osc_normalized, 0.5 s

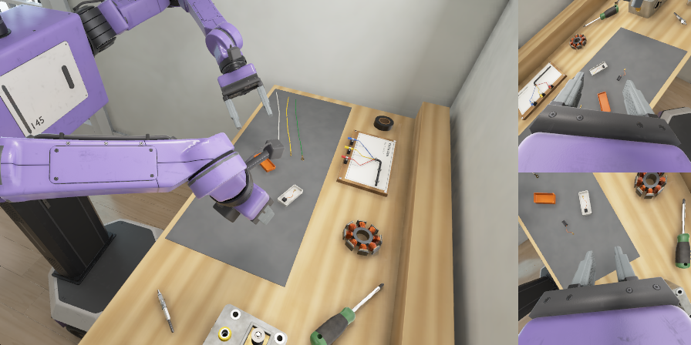R 655 -103 146, 21 42 -88, 90 -44 0, 36. L 563 154 163, 57 -58 -58, -82 -45 -35, 72. Camera 752 -468 629, -18 68 -71, 95 29 4

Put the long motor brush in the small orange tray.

[-0.132, -0.729, 0.132, 0.000, 0.000, 0.000, 0.24, 0.151, -0.318, -0.285, 0.331, 0.371, -0.263, -0.53]
